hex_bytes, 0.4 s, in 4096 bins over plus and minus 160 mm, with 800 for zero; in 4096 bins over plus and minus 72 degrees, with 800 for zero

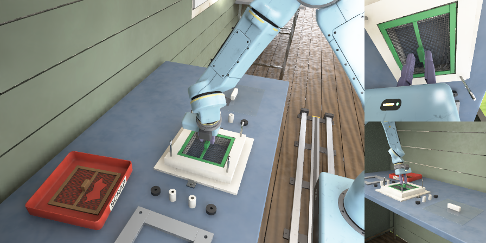R 85 520 635, 13 94 30, 92 0 -39, 22. Base. Camera 585, 0 58 81, 100 0 0

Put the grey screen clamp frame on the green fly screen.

8DF8095348007F380EA7E800800800
